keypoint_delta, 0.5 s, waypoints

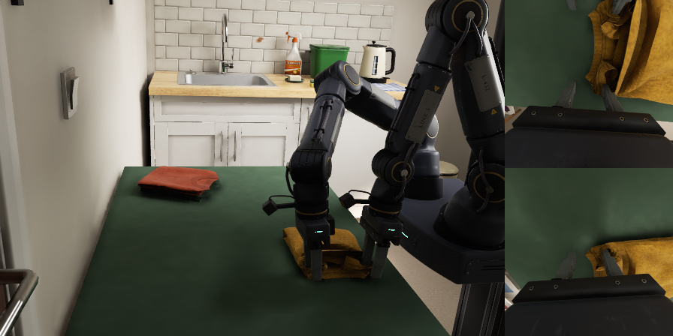R 152 520 895, 10 99 -6, -12 7 99, 50. L 281 520 913, -9 99 -8, -12 7 99, 50. Base. Camera 551, 1 32 95, 100 -4 0

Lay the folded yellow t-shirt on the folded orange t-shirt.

R505497475498499499498499499 L504498475 B500500500
